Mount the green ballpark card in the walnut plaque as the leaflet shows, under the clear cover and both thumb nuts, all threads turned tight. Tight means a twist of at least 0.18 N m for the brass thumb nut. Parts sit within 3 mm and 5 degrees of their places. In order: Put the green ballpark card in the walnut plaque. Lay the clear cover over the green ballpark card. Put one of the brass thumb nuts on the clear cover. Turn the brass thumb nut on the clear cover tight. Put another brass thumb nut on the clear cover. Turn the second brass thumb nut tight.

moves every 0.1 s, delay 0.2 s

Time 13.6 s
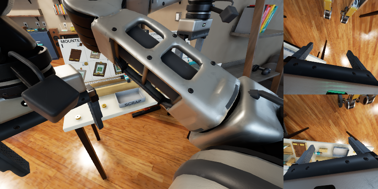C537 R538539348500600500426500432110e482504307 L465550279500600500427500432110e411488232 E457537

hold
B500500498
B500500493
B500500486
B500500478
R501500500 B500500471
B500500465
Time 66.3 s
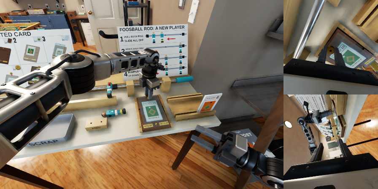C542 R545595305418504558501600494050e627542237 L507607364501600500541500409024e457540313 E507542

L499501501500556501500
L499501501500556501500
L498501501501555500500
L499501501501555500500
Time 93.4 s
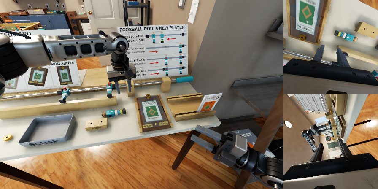C542 R545595305418504558501600494050e627543237 L475590352500600501405501470041e419528310 E507542

L447501480499483500500
L447501480499483501500
L447501481499484501500
L448500481500485500500
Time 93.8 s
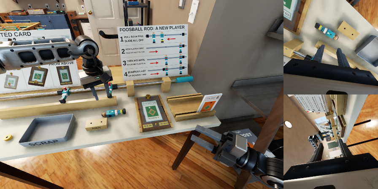C542 R545595305418504558501600494050e627543237 L452590343501600500415501447041e398528299 E507542

L448500481500484500500
L448500481499484500500
L448500481499484500500
L448500480500484501500
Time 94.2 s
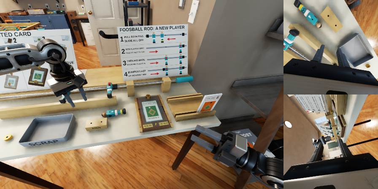C542 R545595305418504558501600494050e627543237 L429590335500600500430501428041e383529283 E507542

L448500480500484501500
L448500481500484500500
L448501481500484500500
L448501481499484500500
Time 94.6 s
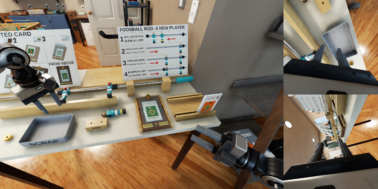C542 R545595305418504558501600494050e627543237 L406590326500600500450501414041e373532264 E507542

L448500481499485500500
L448500481500484501500e497507470
Re500502497 L448501481500484501500e498508473
L450504481500483500500e499505478
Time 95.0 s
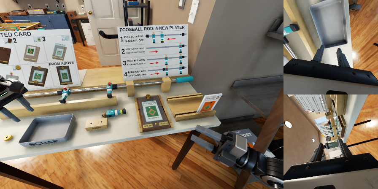C542 R545595305418504558501600493050e627542237 L383590318501600500472500404041e370533248 E507542

L458512484500482500500e501504485
L468522488499482501500e500503491
L481531494500482501500
L491536497500483501500
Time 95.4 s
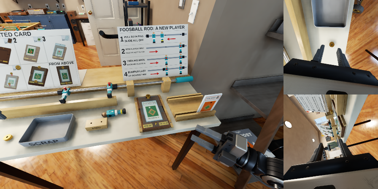C542 R545595305418504558501600494050e627543236 L363594310501600500498500400041e369536239 E507542

L497532499500486500500
L500525500500490500500
L500513500501495500500
L500504500
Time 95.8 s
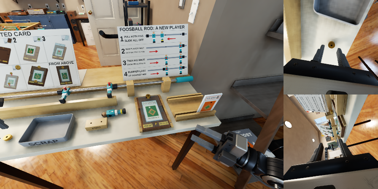C542 R545595305418504558501600493050e627543236 L359607309500600500521499402041e369535239 E507542

L500500500500500500500
hold
L500500500500500500497
L501505500500500500497
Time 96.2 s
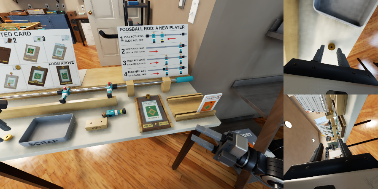C542 R545595305418504558501600494050e627543236 L359610309500600500524500403041e369535240 E507542

L501510499
L501512499
L501511499
L501507499
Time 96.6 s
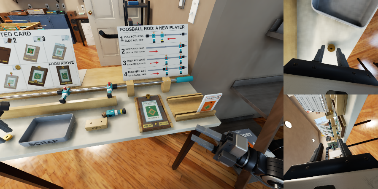C542 R545595305418504558501600493050e627543236 L360612308500600500524500403038e369535241 E507542

hold
hold
L500500500500500500475
hold
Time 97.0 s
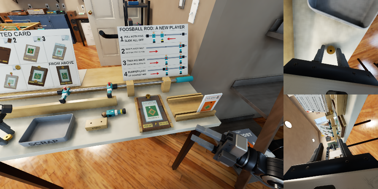C542 R545595305418504558501600493050e627543236 L360615308500600500524500403038e369535241 E507542

hold
hold
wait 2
L500486500
L500472500
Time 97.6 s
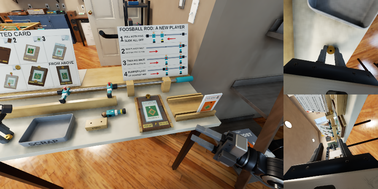C542 R545595305418504558501600493050e627543236 L360615308500600500524500403024e369535241 E507542

L502463500
L505459500500498500500e501505491
L515460501500495500500
L527467503500491500500
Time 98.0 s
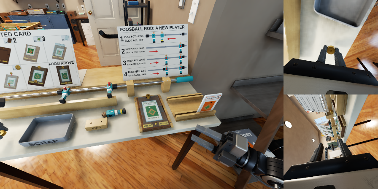C542 R545595305418504558501600494050e627543236 L360605308500600500524500403024e369535238 E507542

L540480504499487500500
L550491505499484500500
L554498505500483500500
L554500505500482499500
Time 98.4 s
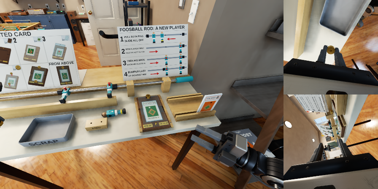C542 R545595305418504558501600494050e627543236 L371591309500600500537500407024e369536237 E507542

L554501505500482499500
L555502505500482499500
L555502505500482499500
L554501505500482499500
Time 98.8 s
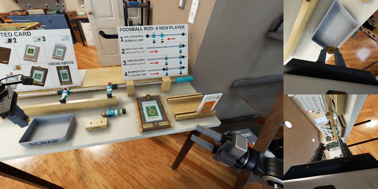C542 R545595305418504558501600493050e627543236 L395590311499600500560500420024e369534244 E507542

L554501505500481500500
L555501505500481500500e513493542
L555501505500482499500e517492545
L554501505500482499500e522491546
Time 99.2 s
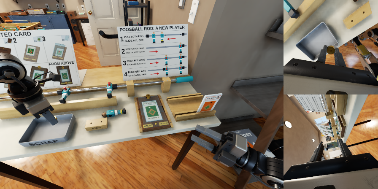C542 R545595305418504558501600493050e627543236 L419591314499600500579500439024e372532260 E507542

L554502505500482500500
L554501505500482500500
L554501505500482499500
L554501505501482499500
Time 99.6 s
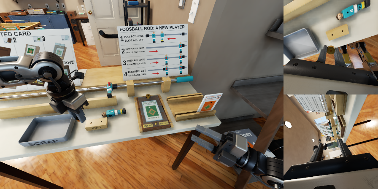C542 R545595305418505558501600493050e627543236 L443591316499600500593500462024e381528280 E508542

L554501505501482500500
L554501505500482500500
L554501505500482499500e548498530
L554501505500482499500e548496525
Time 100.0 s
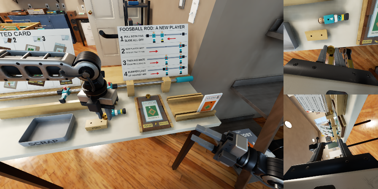C542 R545595305418504558501600493050e627543236 L467592318499600500599501488024e398527299 E507542

L554501505500482499500
L554501505500482500500
L552502504500482500500
L548504504501481499500
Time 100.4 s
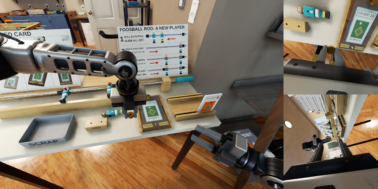C542 R545595305418504558501600493050e627543236 L490593320500600500599500515024e420527310 E508542

L536508504501481499500
L524512503501482500500
L512516502500482500500
L505517501500483499500
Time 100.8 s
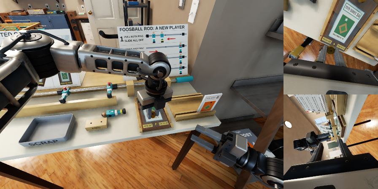C542 R545595305418504558501600493050e627543236 L511595322500600500590500543024e440529314 E507542

L501515500500486499500
L500511500500487500500
L499506500500478500500
L500501500500467500500
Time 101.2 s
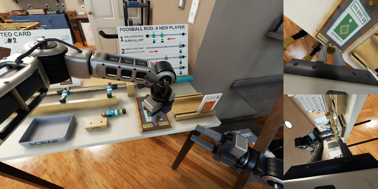C542 R545595305418504558501600493050e627543236 L514602322500600500577500564024e444533315 E507542

L500499500500462500500
L500500500500463500500
L500500500500477500500
L500500500500492500500
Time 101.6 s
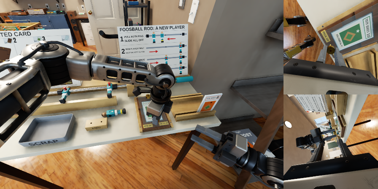C542 R545595305418504558501600494050e627543236 L514603322500600500543500590024e444534315 E508542

hold
hold
L500503500
L500506500
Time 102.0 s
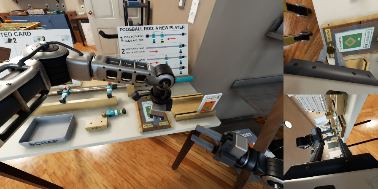C542 R545595305418504558501600493050e627543236 L514603322500600500523500597024e444534315 E507542

L500508499
L500508499
L499507499
L499507500
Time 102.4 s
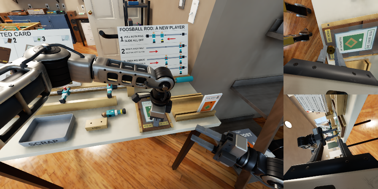C542 R545595305418504558501600493050e627543236 L514606322500600500523500597024e444535314 E507542

hold
hold
hold
L499503500500523501500
L499503500500546501500
